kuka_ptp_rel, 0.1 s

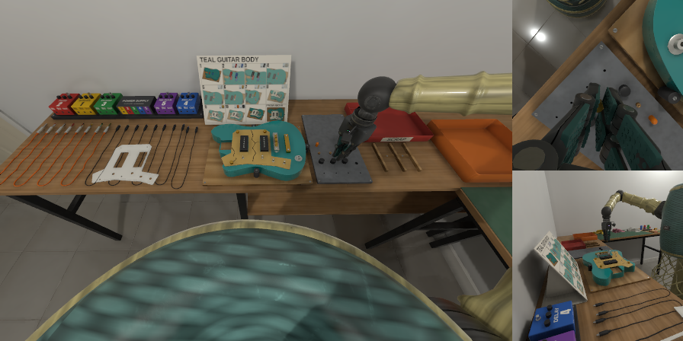R joints 128 55 47 126 -79 -69 -64, 586 -248 130, 0 1 -100, 81 59 1, 8. Torso joints 648. Base. Head 7 55. Camera 122 8 635, 57 7 -82, 12 -99 0

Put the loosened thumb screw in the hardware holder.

PTP_REL {A1 0.43, A2 1.95, A3 -1.51, A4 -0.77, A5 -0.42, A6 -0.35, A7 6.08}
GRIP(0.0)
